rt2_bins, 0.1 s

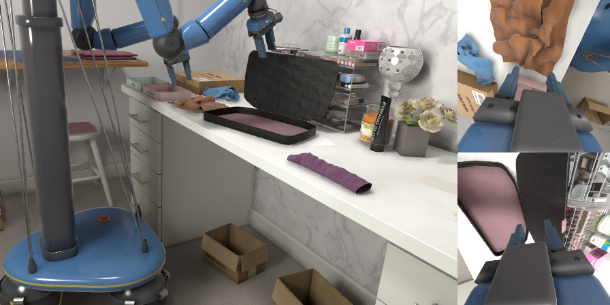R 564 -256 1010, 44 13 -89, 85 25 46, 44. L 409 101 857, 26 0 -97, -97 -1 -26, 58. Base. Camera -310 -1421 1126, 51 80 -32, 85 -52 6

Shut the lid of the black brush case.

0 143 121 131 127 132 128 147 128 128 128 128 128 128 97 128 128 128
